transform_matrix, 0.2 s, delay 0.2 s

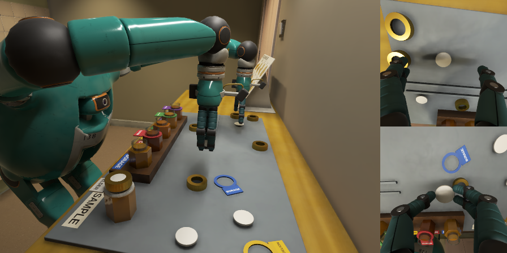R 565 -134 104, 0 0 -100, 12 -99 0, 32, tips 0 -24 145, 12 25 147, -12 26 147. L 611 253 60, -1 1 -100, 15 -99 -1, 126, tips 0 75 146, 12 -74 146, -12 -74 146. Base. Camera 664 -628 330, -26 90 -36, 96 29 2
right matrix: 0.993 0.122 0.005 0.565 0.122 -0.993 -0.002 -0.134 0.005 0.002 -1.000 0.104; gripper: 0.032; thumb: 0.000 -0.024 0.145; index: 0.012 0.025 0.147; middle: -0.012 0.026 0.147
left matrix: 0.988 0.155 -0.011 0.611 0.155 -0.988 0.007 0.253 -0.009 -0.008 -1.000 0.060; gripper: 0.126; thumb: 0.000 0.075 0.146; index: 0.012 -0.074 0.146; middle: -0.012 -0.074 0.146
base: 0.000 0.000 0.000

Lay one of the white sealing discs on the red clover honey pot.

right matrix: 0.992 0.123 -0.005 0.463 0.123 -0.992 0.001 -0.104 -0.005 -0.002 -1.000 0.129; gripper: 0.017; thumb: 0.000 -0.021 0.144; index: 0.012 0.023 0.146; middle: -0.012 0.023 0.146
left thumb: 0.000 0.074 0.146
